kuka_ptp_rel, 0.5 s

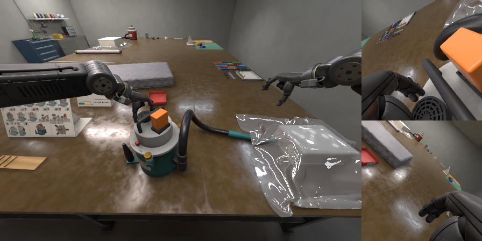R joints 117 76 -94 106 84 -60 21, 547 -345 353, 26 5 -97, 95 19 26, 72, tips 13 -3 104, 20 81 105, 5 81 105, -9 34 56, -18 33 50. L joints 130 49 -122 110 100 -47 22, 525 146 278, 0 0 -100, -81 59 0, 72, tips 12 3 105, 20 -82 106, 5 -82 105, -9 -34 55, -18 -33 49. Torso joints 754. Base. Head 0 40. Camera 139 -1 574, 76 0 -65, 0 -100 0

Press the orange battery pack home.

R: PTP_REL {A1 0.06, A2 -0.10, A3 0.04, A4 -0.11, A5 0.07, A6 -0.10, A7 -0.03}
R: GRIP(72.0)
L: PTP_REL {A1 4.63, A2 -1.40, A3 3.29, A4 -4.97, A5 8.22, A6 -6.67, A7 -4.75}
L: GRIP(71.8)
L: SET_little({little_x 0.1, little_y 0.0, little_z 1.1})
SET_torso({t1 -0.9})
